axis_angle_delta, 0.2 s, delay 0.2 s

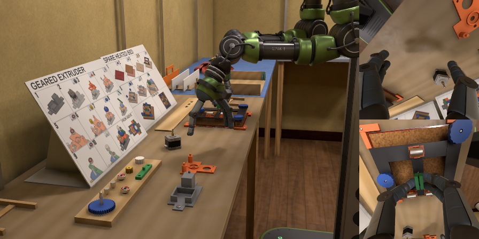R 399 -2 69, -5 0 -100, -100 1 5, 11, tips 0 -14 145, 12 14 147, -12 14 146. L 370 327 76, 0 0 -100, 71 71 0, 122, tips 0 70 146, 12 -69 147, -12 -69 147. Base. Camera 146 1482 444, 26 -93 -28, -97 -26 -2

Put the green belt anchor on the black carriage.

right position: -0.1 0.0 -0.6; rotation: -0.43 -0.06 -0.90 1.1; gripper: 0.0; thumb: 0.0 1.2 -0.5; index: 0.0 -1.0 -0.4; middle: 0.0 -1.0 -0.4
left position: 0.0 0.0 0.0; gripper: 12.1; thumb: 0.0 0.0 0.0; index: 0.0 -0.1 0.0; middle: 0.0 -0.1 0.0
base: 0.0 0.0 0.0
